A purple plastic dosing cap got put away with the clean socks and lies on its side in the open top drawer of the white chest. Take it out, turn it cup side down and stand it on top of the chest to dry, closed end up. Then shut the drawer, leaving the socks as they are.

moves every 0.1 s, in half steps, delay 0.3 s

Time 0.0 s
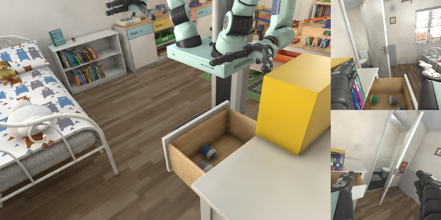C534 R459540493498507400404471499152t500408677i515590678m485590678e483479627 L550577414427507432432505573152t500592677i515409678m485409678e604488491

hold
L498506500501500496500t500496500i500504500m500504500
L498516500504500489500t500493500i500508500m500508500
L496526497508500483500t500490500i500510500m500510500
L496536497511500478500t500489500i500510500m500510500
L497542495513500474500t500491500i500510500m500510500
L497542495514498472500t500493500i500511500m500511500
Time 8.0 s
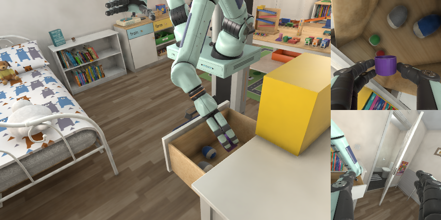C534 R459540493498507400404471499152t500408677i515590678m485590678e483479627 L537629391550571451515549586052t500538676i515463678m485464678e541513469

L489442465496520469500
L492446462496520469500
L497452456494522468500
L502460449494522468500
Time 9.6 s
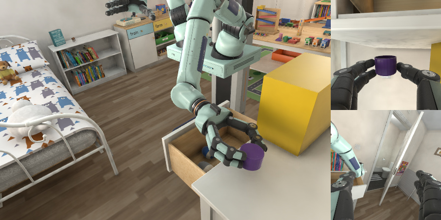C534 R459540493498507400404471499152t500408677i515590678m485590678e483479627 L540606346547513413588506548052t500538676i515463678m485464678e533533459

L500506500500502500500
L500502500
hold
hold
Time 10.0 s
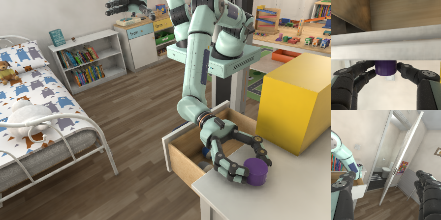C534 R459540493498507400404471499152t500408677i515590678m485590678e483479627 L541612343545511411589503545052t500538676i515463678m485464678e532537458

L500502500
L500508500
L500510500
L500506500
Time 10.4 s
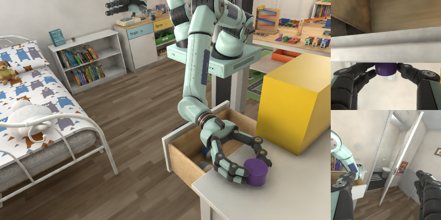C534 R459540493498507400404471499152t500408677i515590678m485590678e483479627 L541612343544511411589502545052t500538676i515463678m485464678e532537458

L500504500
L500506500
L500506500
L500506502
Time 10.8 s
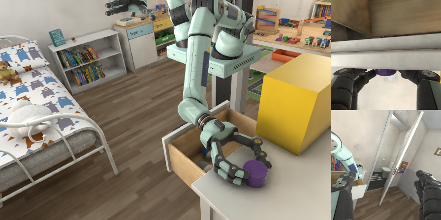C534 R459540493498507400404471499152t500408677i515590678m485590678e483479627 L541614343544511411589502545052t500538676i515463678m485464678e532538458

L500508502
L500500500
hold
hold
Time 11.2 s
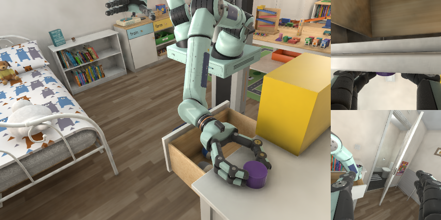C534 R459540493498507400404471499152t500408677i515590678m485590678e483479627 L541614343544510411589503545052t500538676i515463678m485464678e532539457

hold
hold
hold
Lt500491498i500507499m500506499
Lt500497500i500502500m500502500
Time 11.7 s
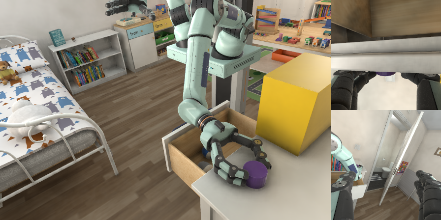C534 R459540493498507400404471499152t500408677i515590678m485590678e483479627 L541614343544511411589503545052t500538676i515463678m485464678e532539457

Lt500501500i500499500m500499500
hold
Lt500501500i500499500m500499500
Li500499500m500499500
Lt500503500i500497500m500497500
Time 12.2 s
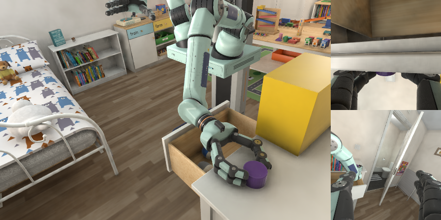C534 R459540493498507400404471499152t500408677i515590678m485590678e483479627 L541614343544511411589503545054t500539677i515462678m485463678e532539457

Lt500507500i500494500m500493500
Li500495500
Lt500504500m500496500
Lt500501500
hold
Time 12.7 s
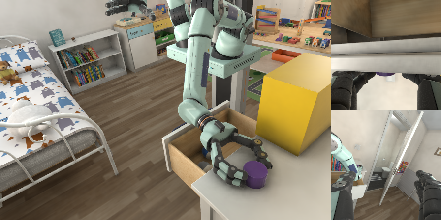C534 R459540493498507400404471499152t500408677i515590678m485590678e483479627 L541614343544511411589502545060t500542677i515459678m485460678e532539457

hold
L493494515t500503500i500496500m500496500
L485488534
L474480558502498502500t500503500m500496500
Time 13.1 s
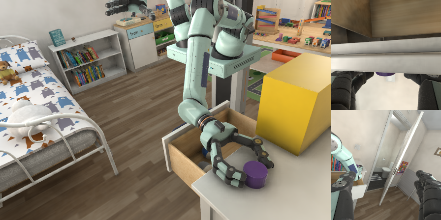C534 R459540493498507400404471499152t500408677i515590678m485590678e483479627 L541614343544511411589502545067t500546677i515456678m485456678e532539457

L467478579505496507500i500498500
L464482595510496510500
L467486603514496513500
L472494607516494513500
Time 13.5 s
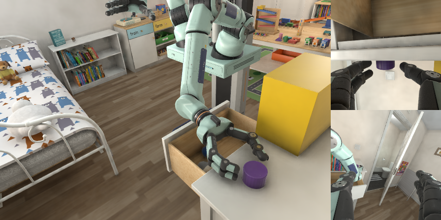C534 R459540493498507400404471499152t500408677i515590678m485590678e483479627 L538612350544511411589503545073t500549677i515453678m485453678e530534461

L476500607517494516500
L476504607517494516500e517444538
L477506610519492516500
L479510610519492516500
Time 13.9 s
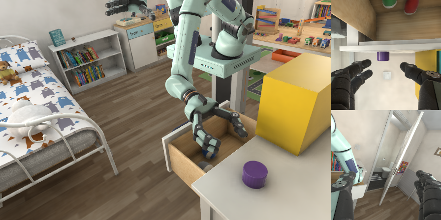C534 R459540493499507400404471499152t500408677i515590678m485590678e483479627 L531609371544523413588507547075t500549677i515452678m485452678e529519471

L480510608519494516500
L480510608519494516500
L480512608519494518500
L482514609519494518500
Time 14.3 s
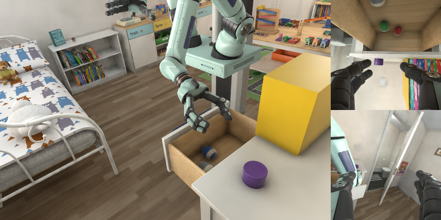C534 R459540493499507400404471499152t500408677i515590678m485590678e483479627 L526611395543539419585511551075t500549677i515452678m485452678e533508480

L482516609521494517500
L485526605521494519500
L490538600520494520500
L500558590518498520500
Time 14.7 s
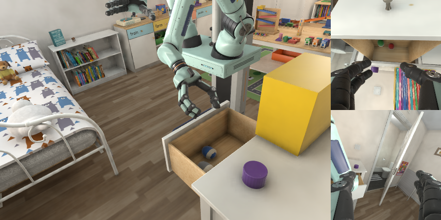C534 R459540493499507400404471499152t500408677i515590678m485590678e483479627 L522614418540555426582515555075t500549677i515452678m485452678e537500487

L511574578518500522500
L519588565516500524500
L528590551516500524500e492524468
L538586526514502521500e501530453
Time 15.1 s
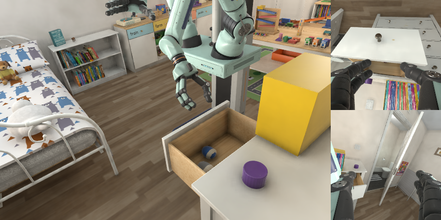C534 R459540493499507400404471499152t500408677i515590678m485590678e483479627 L520622439532569436579518559075t500549677i515452678m485452678e539496491

L542574503511502517500e509534447
L538550485508502510500e513526456
L524524481e516512471
L513508486
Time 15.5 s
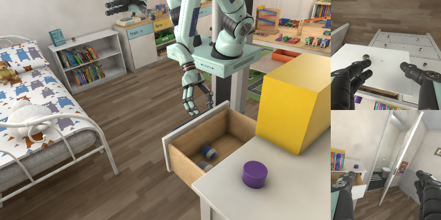C534 R458540493498507400404471499152t500408677i515590678m485590678e483479627 L525641450520579443576525561075t500549677i515452678m485452678e537501485

hold
hold
hold
L506498491
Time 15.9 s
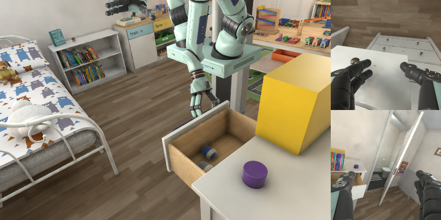C534 R459540493498507400404471499152t500408677i515590678m485590678e483479627 L531648447516582445575526561075t500549677i515452678m485452678e539505479

L514498480
L525500466
L536500452
L548500436
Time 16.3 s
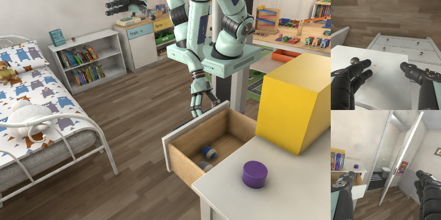C534 R459540493498507400404471499152t500408677i515590678m485590678e483479627 L532648446516582445575526561075t500549677i515452678m485452678e540505478

L556500426
L559500422
L559500422e555504472
L559500420m500499501e552506474
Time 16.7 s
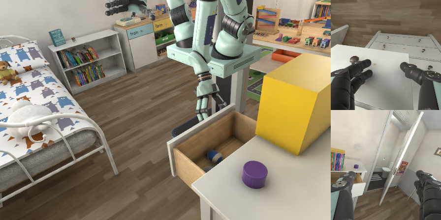C534 R458540493498507400404471499152t500408677i515590678m485590678e483479627 L538648437516582445576526560074t500549677i515452678m485453678e546504474

L559500420e548506477
L559500422m500498501
L559500422
L558500424
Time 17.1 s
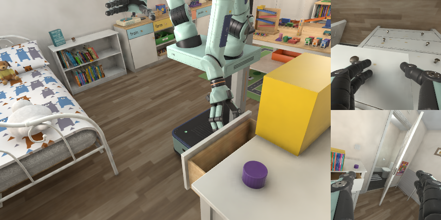C534 R459540493499507400404471499152t500408677i515590678m485590678e483479627 L550648421516582445576526560074t500549677i515452678m485453678e557505469

L553500429
L542500445
L528500461498498500500
L517500477
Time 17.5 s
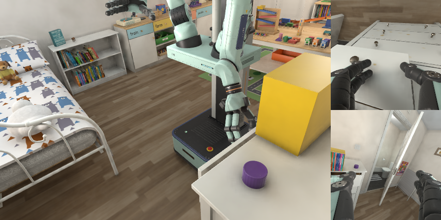C534 R459540493499507400404471499152t500408677i515590678m485590678e483479627 L563648404516582445575526560075t500549677i515452678m485452678e566506464

L509500487
L506500493
L505500495m500498500
L505500495
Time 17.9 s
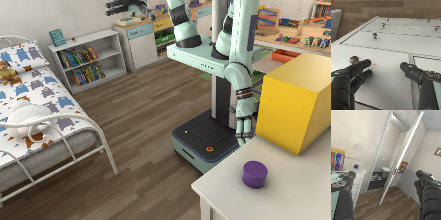C534 R459540493498507400404471499152t500408677i515590678m485590678e483479627 L568648397516582445575526561075t500549677i515452678m485452678e568508463

L503498495
L503498495
L503500495m500499499
L506500493
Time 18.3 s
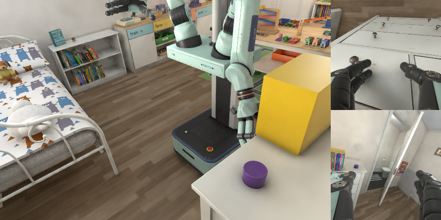C534 R459540493498507400404471499152t500408677i515590678m485590678e483479627 L568648396516582445575526561075t500549677i515452678m485452678e568508463

L506500493
Lm500499500
hold
hold
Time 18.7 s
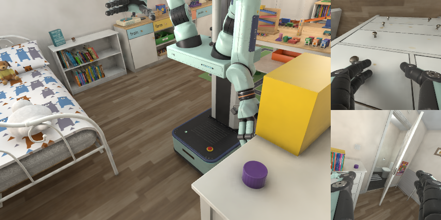C534 R459540493498507400404471499152t500408677i515590678m485590678e483479627 L569648395516582445575526561075t500549677i515452678m485452678e568508463

L503498496m500499501
L505498495
L506500493
L508500491
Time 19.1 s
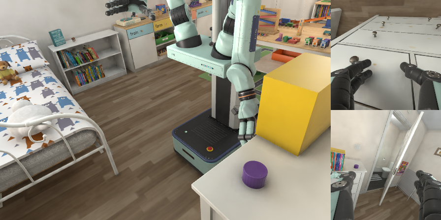C534 R459540493498507400404471499152t500408677i515590678m485590678e483479627 L569648395516582445575526560075t500549677i515452678m485452677e568508463

L500500500500500500500
L502500500500498500500m500498501
hold
hold
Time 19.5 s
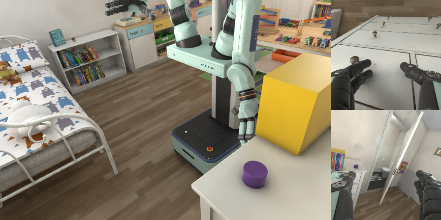C534 R458540493498507400404471499152t500408677i515590678m485590678e483479627 L569648395515582445576526560074t500549677i515452678m485453678e569508462

hold
hold
L491498513
L480494527
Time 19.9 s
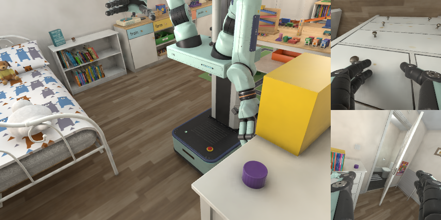C534 R459540493499507400404471499152t500408677i515590678m485590678e483479627 L569648395516582445576526560075t500549677i515452678m485452678e569508463

L466486548500498500500
L457476563m500501500
L457470569
L464468568
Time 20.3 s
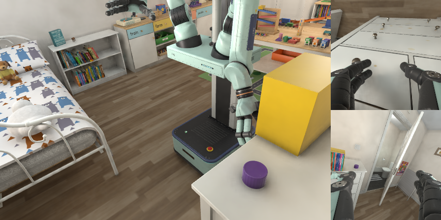C534 R459540492498507400404471499152t500408677i515590678m485590678e483479627 L567647399516582445575526560075t500549677i515452678m485451679e568507464

L473472554
L481480535e504482521
L491490516e506492509
Le502498502
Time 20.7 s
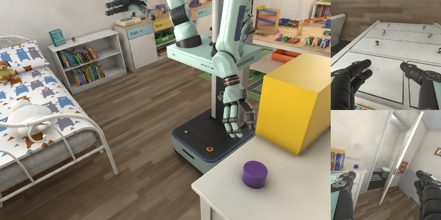C534 R459540493498507400404471499152t500408677i515590678m485590678e483479627 L558641413516582445575526561075t500549677i515452678m485451679e564500471

hold
hold
hold
hold
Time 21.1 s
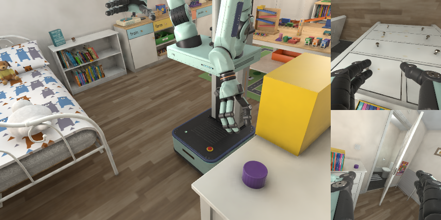C534 R459540493498507400404471499152t500408677i515590678m485590678e483479627 L556639416516582445575526561075t500549677i515452678m485452679e565498474

hold
hold
hold
hold
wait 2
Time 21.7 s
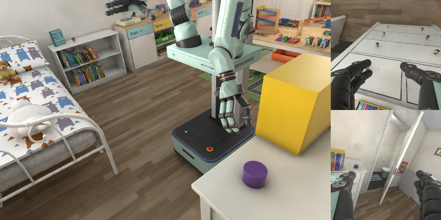C534 R459540493498507400404471499152t500408677i515590678m485590678e483479627 L556639416516582445575526561075t500549677i515452678m485452679e565498474

hold
hold
hold
hold
hold
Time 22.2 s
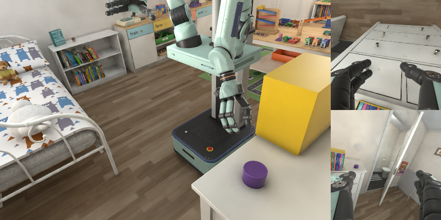C534 R459540493498507400404471499152t500408677i515590678m485590678e483479627 L556639416516582445575526561075t500549677i515452678m485452679e565498474

hold
hold
hold
hold
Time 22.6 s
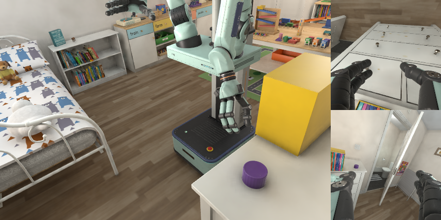C534 R459540493498507400404471499152t500408677i515590678m485590678e483479627 L556639416516582445575526561075t500549677i515452678m485452679e565498474

done
